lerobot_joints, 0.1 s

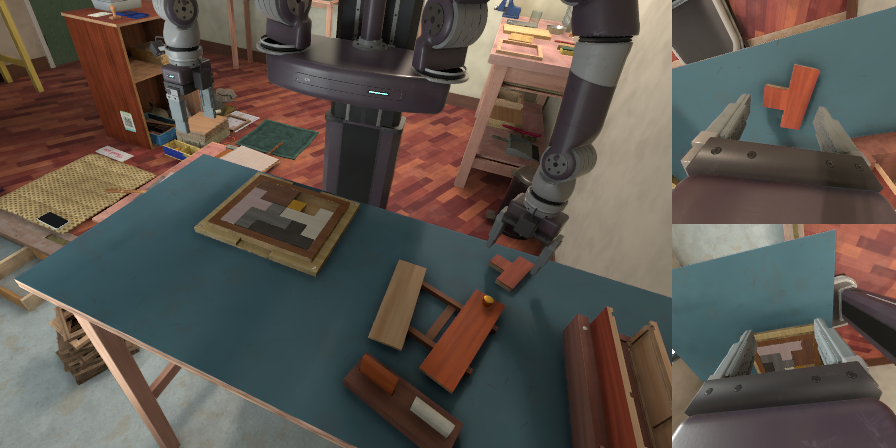R joints 30 30 -2 146 2 6 -115, 280 -312 1005, 0 0 -100, -99 11 0, 81. L joints 44 36 47 85 3 13 -77, 311 426 870, 0 -1 -100, 50 87 -1, 89. Torso joints 813. Base. Camera 941 182 1372, -75 -17 -64, -28 96 8
{"right_j1.pos": 29.6, "right_j2.pos": 30.4, "right_j3.pos": -1.9, "right_j4.pos": 145.6, "right_j5.pos": 2.2, "right_j6.pos": 5.9, "right_j7.pos": -115.3, "right_grip.pos": 86, "left_j1.pos": 44.2, "left_j2.pos": 35.5, "left_j3.pos": 47.2, "left_j4.pos": 84.9, "left_j5.pos": 2.7, "left_j6.pos": 12.9, "left_j7.pos": -76.8, "left_grip.pos": 95, "t1.pos": 812.6, "forward.pos": 0.0, "left.pos": 0.0, "turn_left.pos": 0.0}

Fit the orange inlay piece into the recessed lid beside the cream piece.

{"right_j1.pos": 29.7, "right_j2.pos": 30.4, "right_j3.pos": -1.9, "right_j4.pos": 145.6, "right_j5.pos": 2.0, "right_j6.pos": 5.9, "right_j7.pos": -115.2, "right_grip.pos": 86, "left_j1.pos": 44.3, "left_j2.pos": 37.4, "left_j3.pos": 47.3, "left_j4.pos": 83.5, "left_j5.pos": 1.0, "left_j6.pos": 11.9, "left_j7.pos": -75.3, "left_grip.pos": 95, "t1.pos": 812.7, "forward.pos": -0.1, "left.pos": -0.1, "turn_left.pos": 0.0}
